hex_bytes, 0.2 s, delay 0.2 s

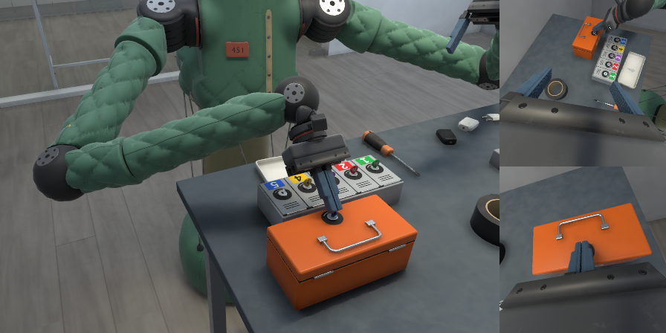R 152 484 592, 30 66 -68, -91 0 -41, 1. L 456 274 826, -50 65 -57, -59 23 77, 110. Camera 606, 0 56 83, 100 -1 0

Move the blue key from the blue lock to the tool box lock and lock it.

7F17FE80A800800800FFF800800800800800800000
